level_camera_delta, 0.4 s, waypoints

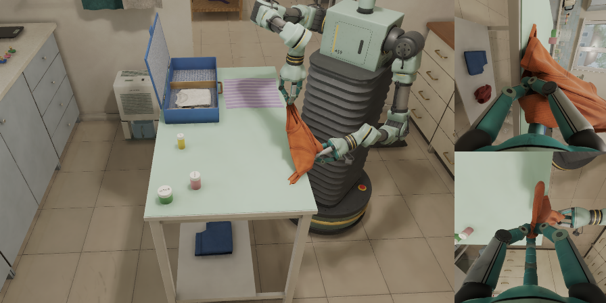R 231 761 1162, -2 100 -4, 89 0 -46, 1, tips 0 -5 147, 7 7 148, -8 6 149. L 331 988 1070, -91 32 -25, -14 -83 -54, 18, tips 0 -9 142, -17 -6 138, -11 20 143. Base. Camera 1855, 0 66 75, 100 1 0

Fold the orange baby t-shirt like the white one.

R499495519500500500548t500532476i463476463m539476460 L488498517500513500536t500481483i486524476m546500464 B500500500
